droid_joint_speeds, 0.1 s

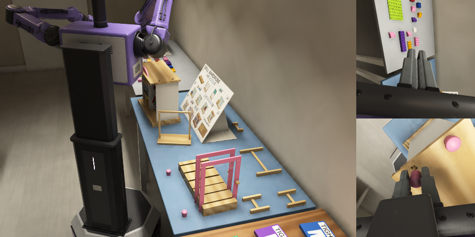R joints 148 6 35 111 -15 -57 60, 428 -67 305, -1 0 -100, 8 -100 0, 20. L joints 149 72 28 113 -56 -32 -128, 575 267 384, 63 -50 -60, 9 -72 69, 4. Torso joints 829. Base. Camera -1389 -726 962, 85 21 -49, 25 -97 1

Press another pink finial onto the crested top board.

[-0.01, 0.00, 0.00, -0.01, 0.00, 0.00, -0.01, 1.00, -0.02, -0.02, 0.01, -0.01, 0.01, 0.01, -0.01, 0.92, 0.000, 0.000, 0.000, 0.00]
